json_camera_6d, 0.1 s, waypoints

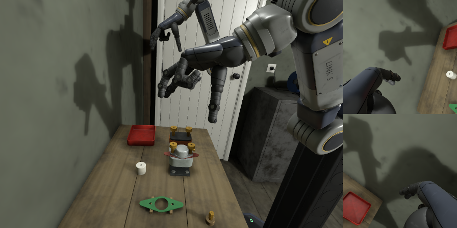R -22 -284 720, -6 92 39, -100 -4 -6, 96, tips 15 -12 123, 24 105 124, 6 106 125, -10 40 66, -21 39 60. L 32 -21 338, -39 89 22, 78 45 -44, 96, tips 15 12 123, 24 -105 124, 6 -106 125, -10 -40 66, -21 -39 60. Base. Camera 430, 6 -92 -39
{"right": {"position": [-0.022, -0.284, 0.720], "rotation": [0.037, 0.394, -0.918, -0.998, -0.040, -0.058], "gripper": 0.096, "thumb": [0.015, -0.012, 0.123], "index": [0.024, 0.105, 0.124], "middle": [0.006, 0.106, 0.125], "ring": [-0.010, 0.040, 0.066], "little": [-0.021, 0.039, 0.060]}, "left": {"position": [0.032, -0.021, 0.338], "rotation": [0.495, 0.002, 0.869, 0.776, 0.449, -0.443], "gripper": 0.096, "thumb": [0.015, 0.012, 0.123], "index": [0.024, -0.105, 0.124], "middle": [0.006, -0.106, 0.125], "ring": [-0.010, -0.040, 0.066], "little": [-0.021, -0.039, 0.060]}, "base": [0.000, 0.000, 0.000]}

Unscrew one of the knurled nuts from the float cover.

{"right": {"position": [-0.022, -0.285, 0.721], "rotation": [0.037, 0.395, -0.918, -0.997, -0.041, -0.058], "gripper": 0.096, "thumb": [0.015, -0.012, 0.123], "index": [0.023, 0.106, 0.124], "middle": [0.006, 0.106, 0.125], "ring": [-0.010, 0.040, 0.066], "little": [-0.021, 0.039, 0.060]}, "left": {"position": [0.057, 0.014, 0.359], "rotation": [0.584, -0.050, 0.811, 0.734, 0.460, -0.500], "gripper": 0.096, "thumb": [0.015, 0.012, 0.123], "index": [0.023, -0.106, 0.124], "middle": [0.006, -0.106, 0.125], "ring": [-0.010, -0.040, 0.066], "little": [-0.021, -0.039, 0.060]}, "base": [0.000, 0.000, -0.001]}
